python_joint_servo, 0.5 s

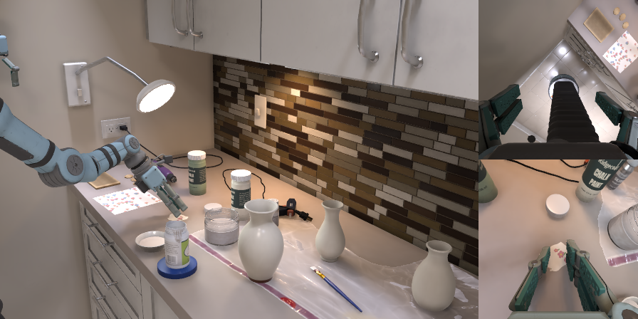R joints 35 20 56 -14 -74 -140, 502 -487 34, 21 -53 -82, -76 -61 20, 29. L joints 99 -14 16 2 -115 15, 538 85 367, 0 0 -100, 0 -100 0, 120. Torso joints 494. Camera -746 -947 617, 93 20 -31, 21 -98 0
right.servo_j([0.605, 0.347, 0.980, -0.237, -1.294, -2.435])
right.gripper.move(0.029)
left.servo_j([1.724, -0.242, 0.283, 0.040, -2.006, 0.257])
left.gripper.move(0.120)
torso.move(0.494)

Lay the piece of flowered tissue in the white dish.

right.servo_j([0.603, 0.343, 0.946, -0.239, -1.255, -2.420])
left.servo_j([1.724, -0.242, 0.282, 0.040, -2.005, 0.256])
